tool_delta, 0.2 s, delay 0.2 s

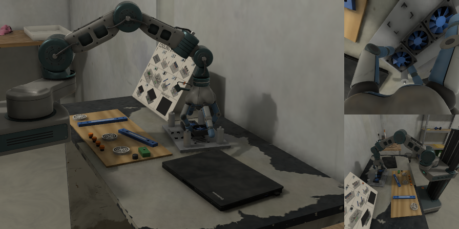R 106 575 1579, 0 100 0, 96 0 27, 56, tips 0 -37 159, 124 0 138, 0 37 158, -124 0 138. Base. Camera 641, 0 32 95, 100 -1 0

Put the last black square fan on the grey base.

R499500510500500500485t500506499i500500500m500491498r500500500 B500500500
